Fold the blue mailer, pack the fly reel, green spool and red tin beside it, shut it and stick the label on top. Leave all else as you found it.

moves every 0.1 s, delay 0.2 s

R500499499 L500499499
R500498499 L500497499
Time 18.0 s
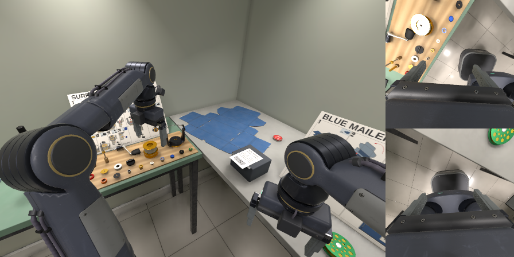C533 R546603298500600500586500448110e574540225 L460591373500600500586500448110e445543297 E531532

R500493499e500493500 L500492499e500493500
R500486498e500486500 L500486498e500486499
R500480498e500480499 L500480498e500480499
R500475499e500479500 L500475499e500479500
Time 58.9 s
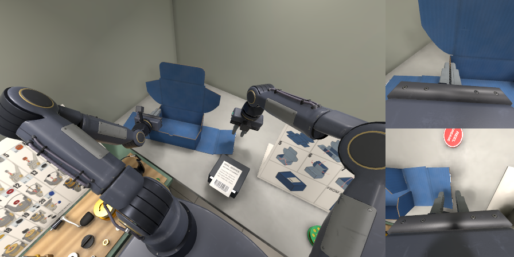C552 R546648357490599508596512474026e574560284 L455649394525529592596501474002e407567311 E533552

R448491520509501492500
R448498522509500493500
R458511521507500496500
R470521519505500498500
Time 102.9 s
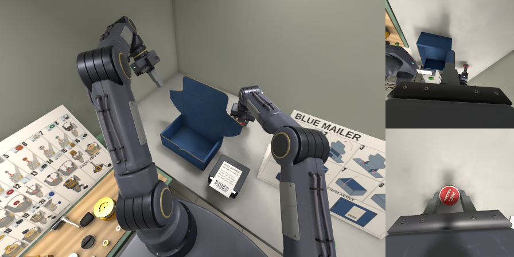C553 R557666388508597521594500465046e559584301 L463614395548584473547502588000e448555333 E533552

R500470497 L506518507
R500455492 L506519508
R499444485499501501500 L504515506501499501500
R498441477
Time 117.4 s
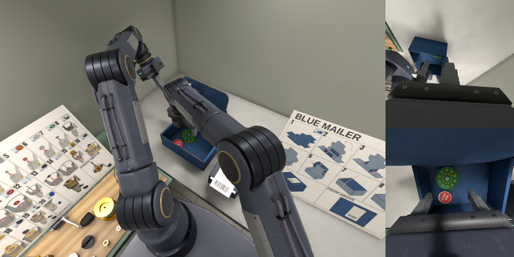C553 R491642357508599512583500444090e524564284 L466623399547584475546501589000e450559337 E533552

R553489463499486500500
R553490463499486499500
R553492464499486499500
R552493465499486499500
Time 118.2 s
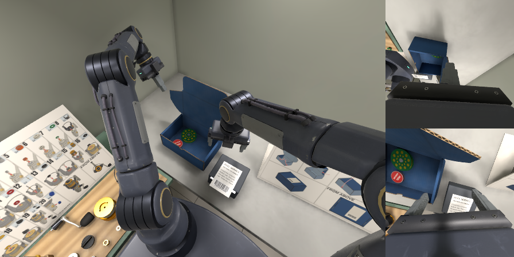C553 R528632331504599513597499477102e557538258 L466623399547584475546501589000e449559337 E533552

R553496466498485499500
R555496465498484499500
R555498466499484500500
R555499466499484500500
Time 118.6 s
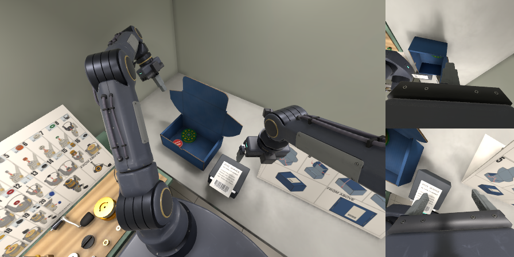C553 R553630315502599512600498501102e572534241 L466623399547584475546501589000e449559337 E533552

R554499466499484499500
R553499465499485499500
R553500465499485499500
R554500464499484499500
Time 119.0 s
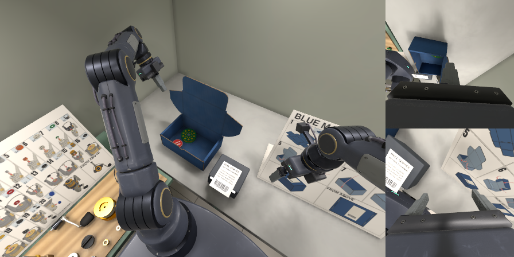C553 R577629301499599511597498525102e579534225 L466623399547584475546501589000e449559338 E533552

R553500465499484499500
R554500464499484499500
R554500464499484499500
R555500465500483499500
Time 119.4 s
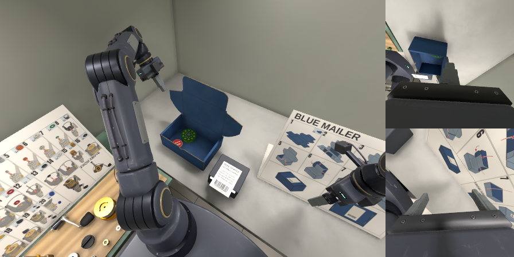C552 R596629289498599510590498543102e580535215 L466623399547584475546501589000e449559338 E533552

R554502466499483499500
R554503468499483499500
R556503469499482499500
R556504470499482498500
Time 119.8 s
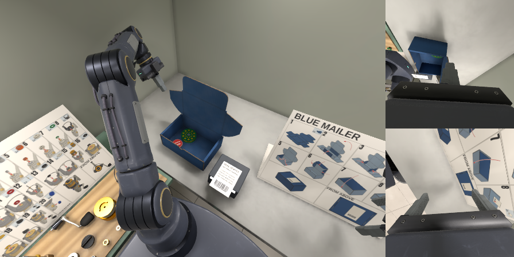C552 R619630274496600509577498563102e581535213 L466623399547585475546501589000e449559338 E533552

R557507474499480498500
R559510480499479499500
R559514489499477499500
R558517497499476499500
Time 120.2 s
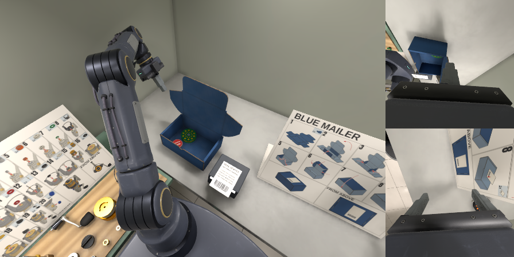C552 R643631262495600506559498581102e589538220 L466623399547585475546501589000e449559338 E533552

R555521508499476499500
R551524516499476499500
R546526525500477499500
R540525528500479498500
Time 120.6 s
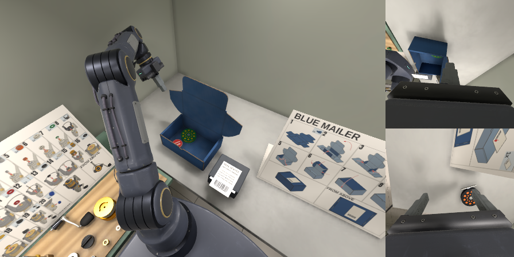C552 R668638258493600503529499596102e607550231 L465623399547585475546501589000e449559338 E533552

R528520524500484498500
R518513517500489499500
R509505509
hold
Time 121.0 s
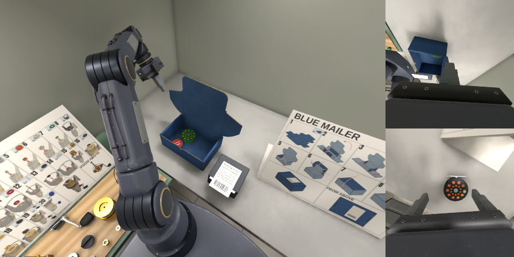C553 R687650269494600500495500600102e621568241 L465623399547585475546501589000e448559337 E533552

hold
hold
hold
hold
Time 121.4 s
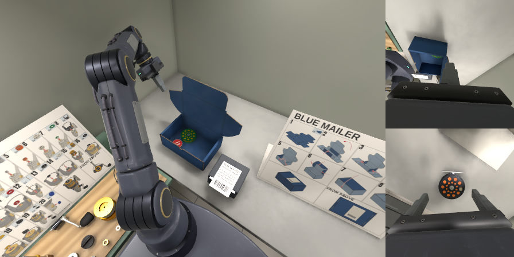C553 R690651272494600499491500600102e623572243 L465622399547585475546501589000e449559337 E533552

R499500500
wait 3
R499513502500499500492
R499526504500498500500
R499531503
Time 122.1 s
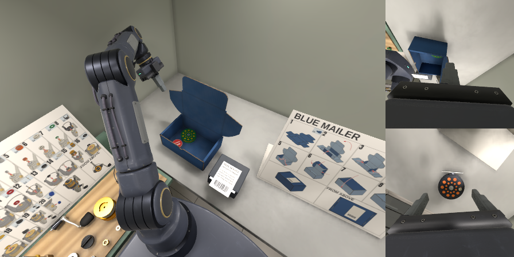C553 R690651272495600500491500600102e623572243 L465623399547585475546501589000e449559337 E533552

R500524501
R499518499
R499513499500500500479e501506505
hold
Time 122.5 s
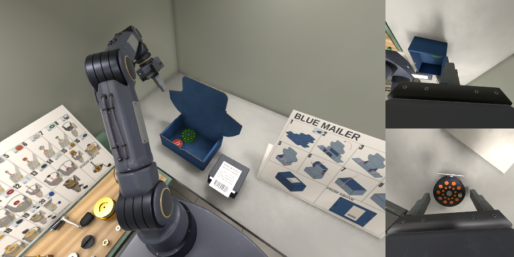C553 R689661273494600499490500599094e625577244 L465623399547585475546501589000e449559337 E533552

R499501500
hold
R499499499
R499491499500500500494
R499481499500501500500
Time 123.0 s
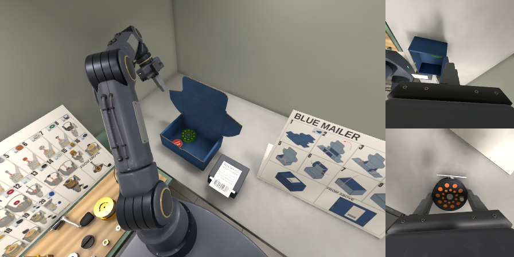C552 R689665273494600499490500599077e625578246 L465623399547585475546501589000e449559337 E533552

R494466494500504499500
R487458487500508499500
R476457478501515500500
R466463472501521501500
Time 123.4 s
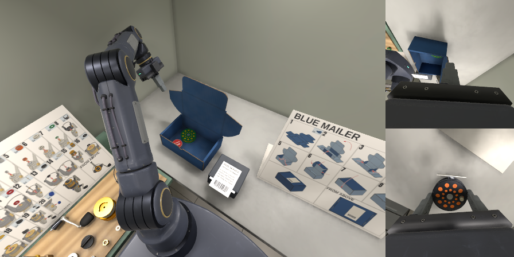C553 R688656272495600499493500600077e623573244 L465623399547585475546501589000e448559337 E533552

R457470473500525501500
R450475479499526501500
R444480488500526500500
R440483496500525500500
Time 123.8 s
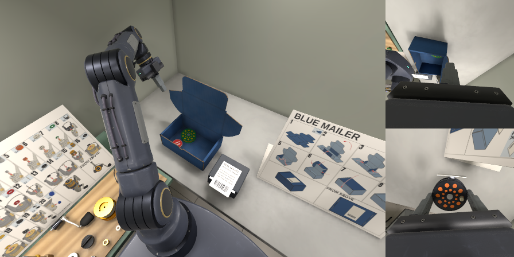C552 R673642261495600501524500597077e611554235 L465623399547585475546501589000e449559338 E533552

R438487504500523501500
R441491511500521501500
R439494518500520501500
R441496521500518501500
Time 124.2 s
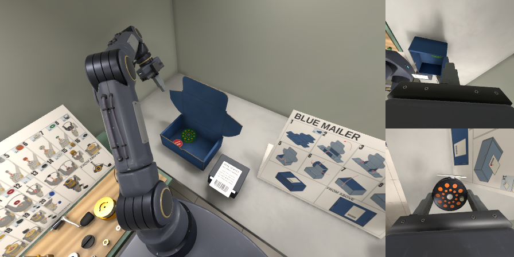C552 R648636261496600503557500582077e593540225 L465623399547585475546501589000e449559338 E533552

R441497524500518501500
R443497525500518500500
R443497527500518500500
R444498529500518501500
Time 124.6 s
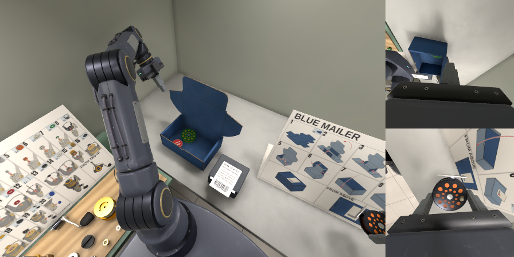C552 R627634269497600504574500567077e583536216 L465623399547585475546501589000e449559338 E533552

R446498529500518501500
R445498530500518501500
R445498530501518501500
R445498532501518501500
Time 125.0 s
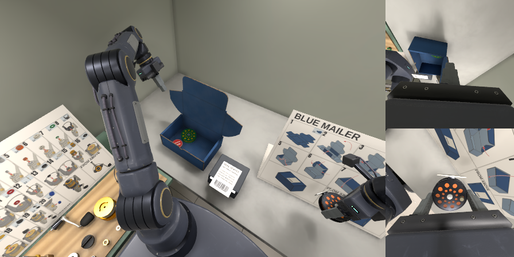C552 R603634281498600504589500545077e580535215 L466623399547585475546501589000e449559338 E533552

R447498532500518500500
R446498533500518500500e490498534
R446498534501519501500e485498537
R448499533501518501500
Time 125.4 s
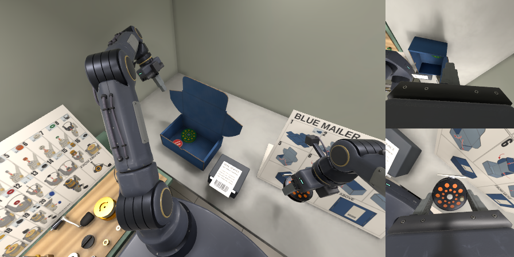C552 R577633296500600504598499518077e579534224 L466623399547585475546501589000e449559338 E533552

R447500534501518501500
R448501533500517501500
R447502535500517501500
R449502535501517500500
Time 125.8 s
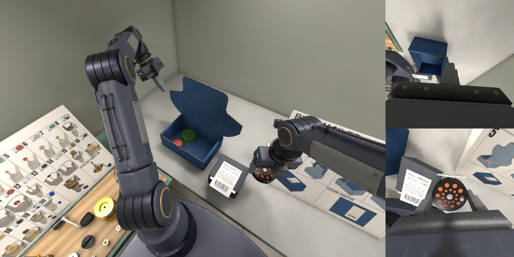C553 R554633310501600505600500492077e572534239 L466623399547585475546501589000e449559337 E533552

R449503534501516500500
R448504535501516500500
R448505536501516501500
R451505535501515501500
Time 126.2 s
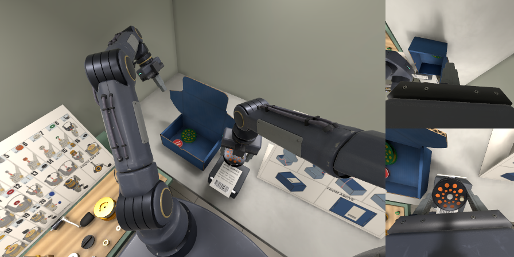C553 R532635325502600504595499469077e559537256 L466623399547585475546501589000e449559337 E533552

R452505534500514501500
R456505531500512500500
R466503523501510500500
R479502515501507500500
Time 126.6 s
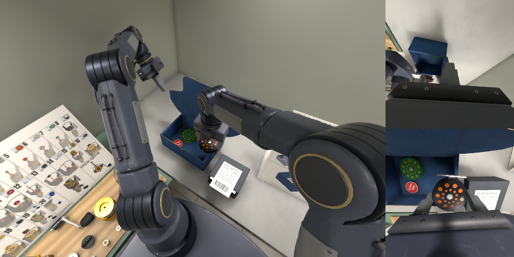C553 R511637339503600504586500449077e543546270 L466623399547585475546501589000e449559337 E533552

R491500507
R497499501
hold
hold
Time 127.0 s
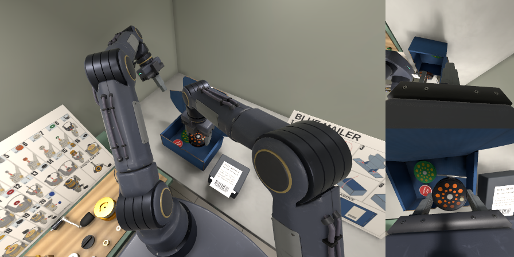C553 R503639345503600504581499442077e534553277 L466623399547585475546501589000e449559337 E533552

hold
R501499499
hold
R502499498
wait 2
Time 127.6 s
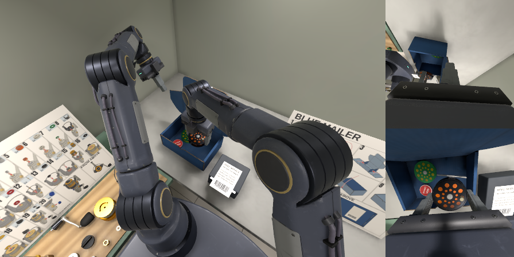C553 R503639345503600504582500442077e534552277 L466623399547585475546501589000e449559337 E533552

hold
R500512499
R501525500
R501531500
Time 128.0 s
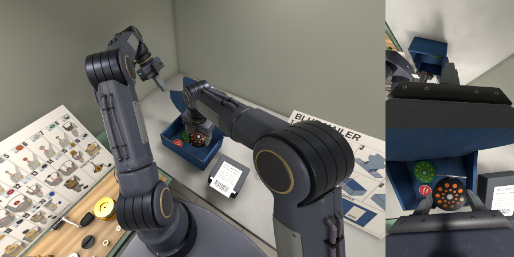C553 R503639345503600504582500442077e534552276 L466623399547585475546501589000e449559337 E533552

R501531500
R501534499
R501537499
R501531499
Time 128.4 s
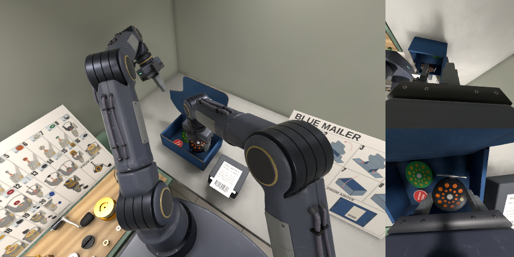C553 R503651345503600504582500442077e533556280 L466623399547585475546501589000e449559337 E533552

R500520499
R500510499
R500505499501500500510
R500502499501500500508
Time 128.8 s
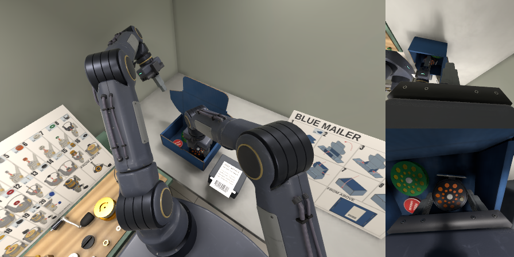C553 R503664345503600504582500442077e531561284 L466623399547585475546501589000e449559337 E533552

hold
hold
hold
hold
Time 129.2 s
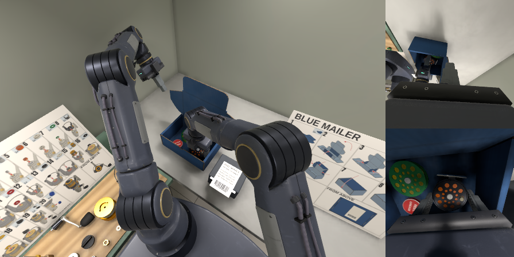C553 R503665346503600504582500442078e530562285 L466623399547585475546501589000e449559337 E533552

R501496499
R501483499
R500470499
R499468498
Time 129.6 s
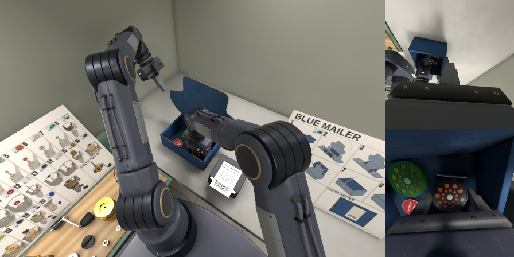C553 R503665345503600504582500442085e530562284 L466623399547585475546501589000e449559337 E533552

R500472498
R502466496500501501500
R505456492499505502460
R513457484499512505460
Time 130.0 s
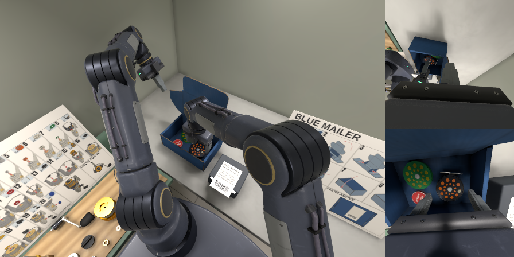C553 R503652345503600505582500442085e532557281 L466623399547585475546501589000e449559337 E533552

R521464476499520509460
R531473468499528512500
R536480466498532514460
R540485467498534515460
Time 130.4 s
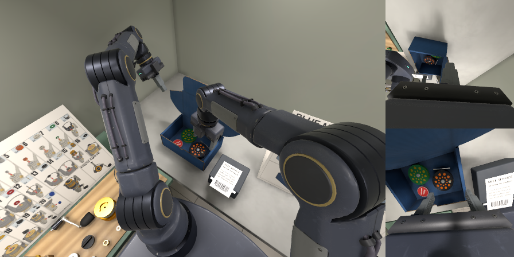C553 R508637339496600504571505429073e540547271 L466623399547584475546501589000e449559337 E533552

R540488473498534515460
R538490479498534514460
R538491486498534514460
R535491494498534515464
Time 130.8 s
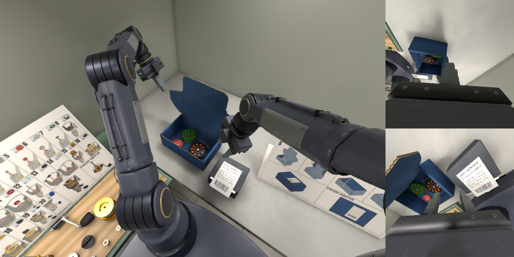C553 R526629326476597509521514403043e556536255 L466623399547584475546501589000e449559337 E533552

R533490501498534515500
R530490510498534514500
R528491518498533514500
R522493525499528512500
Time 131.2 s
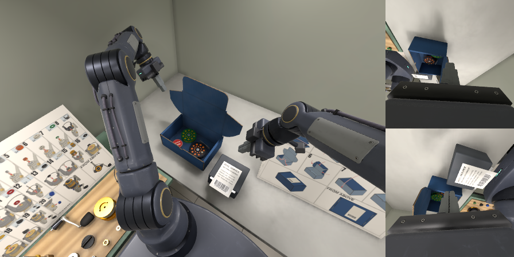C553 R539626324464591520475511404001e566534244 L466623399547584475546501589000e449559338 E533552

R516494530499523509500
R508496527500514506500
R503498520500507503500
R500499510
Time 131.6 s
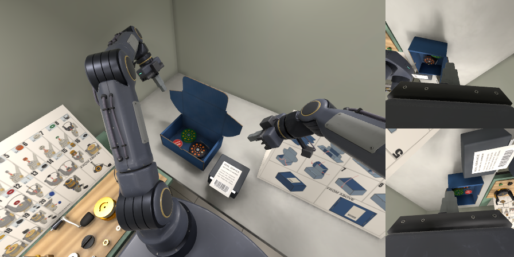C553 R549623336460585535434500425000e569535246 L466623399547585475546501589000e449559337 E533552

hold
R500499499501500500500
hold
hold
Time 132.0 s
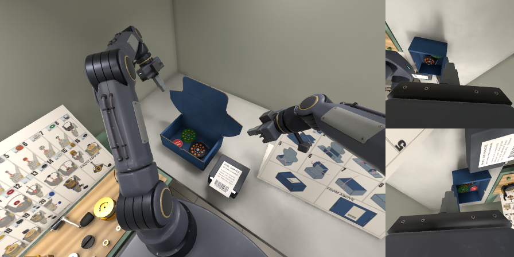C553 R549623340460584536431499427000e568536250 L466623399547585475546501589000e449559337 E533552

hold
hold
hold
R499499498
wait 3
R495500505 L508499496500500499500
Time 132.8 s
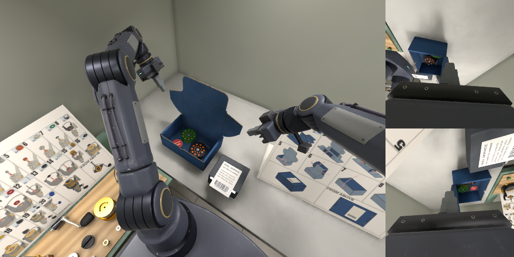C553 R549623340460584537431499427000e568536250 L466623399547585475546501589000e449559337 E533552

R489500511 L515499493
R488499510 L515499492500501499500
R491499505 L509498493
R493499499 L503498492
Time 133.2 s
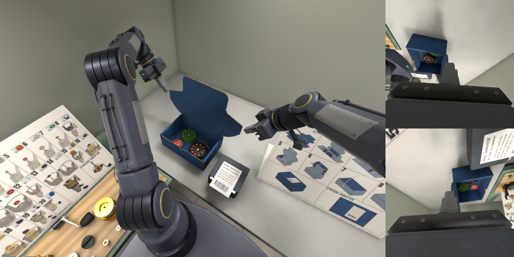C553 R546623343460584537432499427000e567536252 L469623398548584475546501589000e450558336 E533552

R491499493 L499498488
R484498487501500500500 L496499480
R477499483 L494498472
R470499485 L497498466
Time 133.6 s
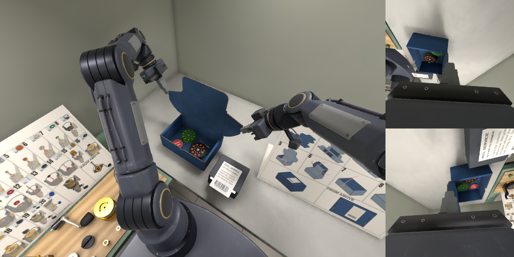C553 R543623342461584537431499427000e565536252 L469623394548584475546500589000e450555334 E533552

R467499488501499501500 L502498465499500498500
R471500493504499505500 L505499470497500494500
R478500499507500508500 L507499478495500491500
R482500501509500510500 L508500483493500489500
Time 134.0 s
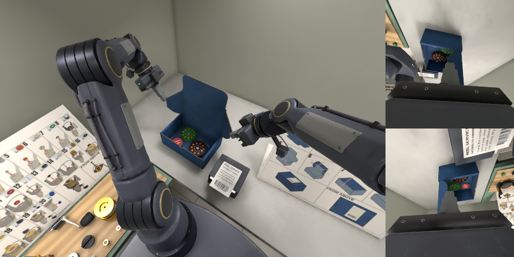C552 R531623337460584538431500427000e562534248 L468623382549583474546500589000e448548324 E533552

R485500501508500508500 L507500485494500490500
R497499499502500502500 L501500495499500497500
R510498497496500495500 L495498507503500506500
R516498495492500491500 L492498514506500511500
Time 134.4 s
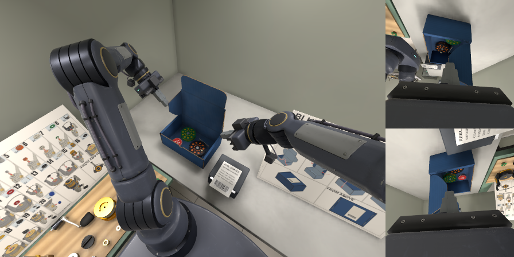C553 R524623338451574546431499427000e567535247 L471623375560573468546501589000e445547323 E533552

R519499495491500491540 L491498516506500511540
R528499495494500494540 L489499523504500507540
R537499497498500498540 L488499531501501503540
R537496509500496500540 L500496536500504501540
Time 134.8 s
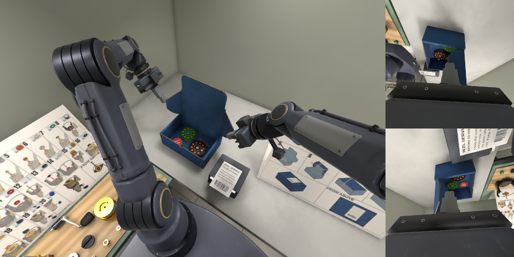C552 R531623337460583538431499427000e562534247 L467622382549583474546500589000e447547323 E533552

R531493523500492500540 L514493536500507500540
R520495532500491500540 L526494528501509500533
R510498531500491500527 L528497518501509500500
R504499520 L520498508500506499500
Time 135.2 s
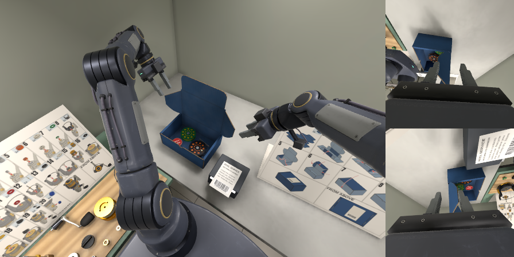C552 R544621341458584535435499424039e567536251 L468621396547584471551501586048e450557336 E533552

R501499506 L508499501
R499498499501500500500 L501498498
L500498498501500500500
hold
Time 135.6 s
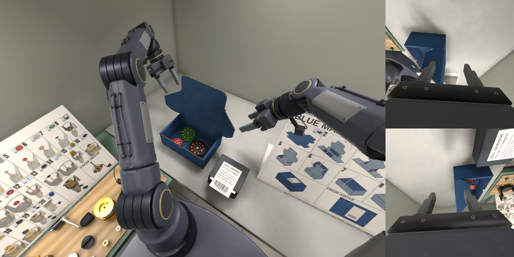C553 R547621350456584531442499419066e567540259 L475621400544583467558501581066e454563341 E533552

hold
R488500508501499499500 L506499490500499499500
R477500515502498500500 L510499481500498497500
R474499510504499504500 L509499478497499493500
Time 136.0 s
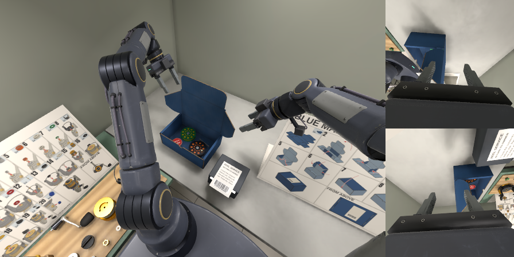C553 R546621350456584531442500419066e568540259 L475621400545584468558500581066e454562341 E533552

R478499499507500508500 L506500479494500490500
R479500496509500512500 L506500480492500488500
R479500499510500514500 L508499482491500487500
R480501502511500515500 L510500484491500487500
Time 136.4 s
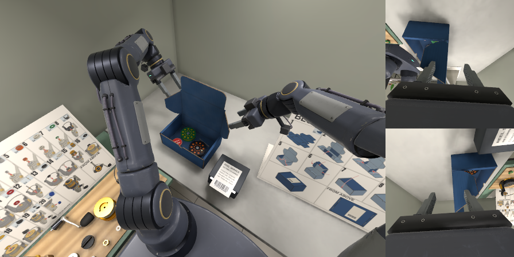C553 R536621353449578536443501418066e567541262 L479621392554576464557499582066e451558337 E533552

R481500504511500515474 L511500485491500487471
R483500505510500514500 L512500485491500487500
R484500504509500512468 L510500485492500488460
R486499502507500506500 L509499486496500491464
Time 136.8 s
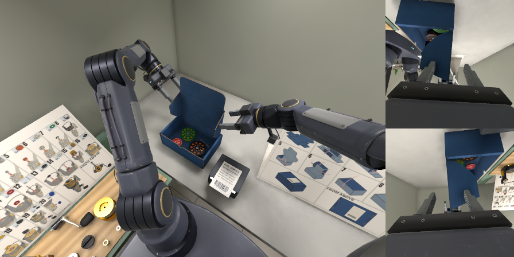C553 R527621355434559547443502418066e576543262 L483621386567559455557498582065e448560338 E533552

R489498500506500500474 L507498487501500495466
R490497497506500497500 L507497487505500496500
R493498494507500495500 L507497488508500495500
R494499492509500494497e502497494 L506497490509500494497
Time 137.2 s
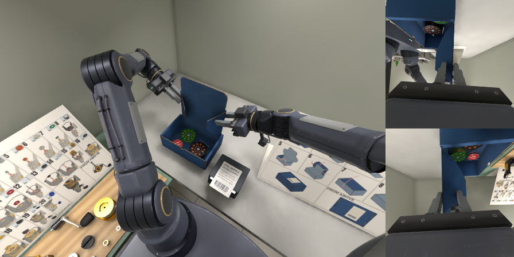C553 R522621356431550552443506418033e582547264 L486621381573550453557495582011e446560337 E533552

R494499492509500494500e505499494 L504497492509500494495
R496500494505500496500e504501497 L502498494506500496500
Re502501500
R500500499501500500500
